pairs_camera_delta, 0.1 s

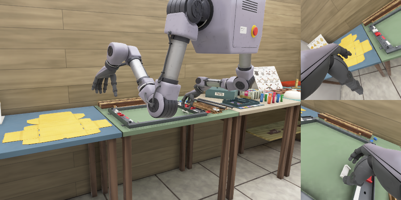R 265 45 1644, -29 96 3, -54 -19 82, 52, tips 15 13 124, 24 81 126, 5 81 125, -11 40 66, -27 37 60. L -202 -36 1087, 0 98 22, 67 17 -72, 96, tips 15 12 123, 26 -105 124, 5 -106 125, -16 -106 122, -40 -102 103. Base. Camera 462, 0 -98 -22

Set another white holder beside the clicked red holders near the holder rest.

R: position x=+0 y=+2 z=+1 rotation rx=+0.1 ry=-0.2 rz=-0.1 thumb thumb_x=+0 thumb_y=+0 thumb_z=+0 index index_x=+0 index_y=+0 index_z=+0 middle middle_x=+0 middle_y=+0 middle_z=+1 ring ring_x=+0 ring_y=+1 ring_z=+0 little little_x=+0 little_y=+0 little_z=+0 | L: position x=+0 y=+0 z=+0 thumb thumb_x=+0 thumb_y=+0 thumb_z=+0 | base forward=+0 left=+0 turn_left=+0.0
